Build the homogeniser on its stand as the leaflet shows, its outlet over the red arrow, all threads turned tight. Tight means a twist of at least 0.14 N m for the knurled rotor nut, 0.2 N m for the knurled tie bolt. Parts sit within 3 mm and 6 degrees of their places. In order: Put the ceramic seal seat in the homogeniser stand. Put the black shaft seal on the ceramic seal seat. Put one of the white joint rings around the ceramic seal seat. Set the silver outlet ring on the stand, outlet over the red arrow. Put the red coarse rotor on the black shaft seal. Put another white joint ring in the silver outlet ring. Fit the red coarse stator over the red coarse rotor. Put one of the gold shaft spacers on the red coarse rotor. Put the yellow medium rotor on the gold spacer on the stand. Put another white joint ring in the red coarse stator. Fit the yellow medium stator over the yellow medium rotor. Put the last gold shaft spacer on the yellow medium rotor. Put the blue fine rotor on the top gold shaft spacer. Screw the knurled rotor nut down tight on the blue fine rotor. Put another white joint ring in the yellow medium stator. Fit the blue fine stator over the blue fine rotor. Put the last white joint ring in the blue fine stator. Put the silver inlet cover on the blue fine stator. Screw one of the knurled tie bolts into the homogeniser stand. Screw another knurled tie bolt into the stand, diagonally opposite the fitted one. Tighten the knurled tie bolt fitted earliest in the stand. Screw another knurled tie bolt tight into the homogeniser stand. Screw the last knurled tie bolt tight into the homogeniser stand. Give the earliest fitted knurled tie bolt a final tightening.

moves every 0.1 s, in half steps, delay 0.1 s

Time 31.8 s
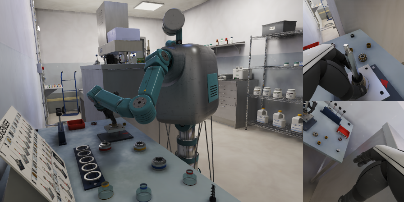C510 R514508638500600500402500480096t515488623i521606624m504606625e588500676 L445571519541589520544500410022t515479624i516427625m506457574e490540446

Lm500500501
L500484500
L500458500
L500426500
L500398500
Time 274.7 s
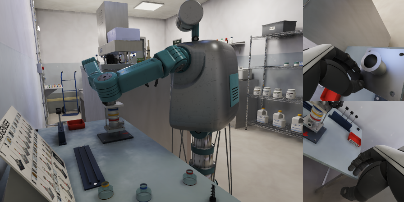C510 R499531599500600500402500481038t514520624i524573625m507573625e583490645 L434544523500600500484500401016t517468624i524437625m506436625e458516440

L499498502500600500500t499483494i499507498m499509497
L499498502500622500500t500494499i500503500m500503499
L499498504500608500500t500501500i500499500m500499500e471478594
L501498502500528500500t500501500i500499500
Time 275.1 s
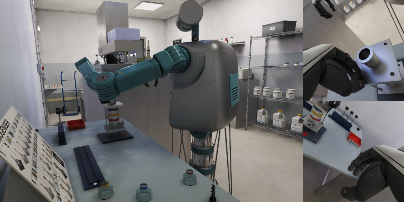C510 R499531599500600500402500481038t514520624i524573625m507573625e583490645 L433543524500600500427500431018t517469624i524436625m506436625e452515458

L500500500500436500500t499501500i500498500m500498500
L501500498500386500500
L501500498500378500500
L502498501502380499500
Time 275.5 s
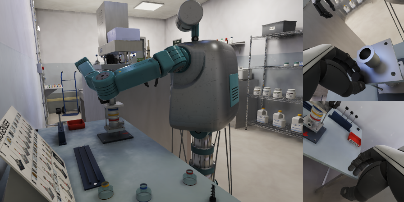C510 R499531598499600500402499481038t514520624i524573625m507573625e583490645 L433543523500600499463499407022t517471625i524434625m506434625e457515443

L502500501502384499500t498498500m500502500
L502500501502386501500t499499500m500505500e521516473
L502500501502386501500t499499500e513542509
L501500502502448499500t500496499i499501500m500501499
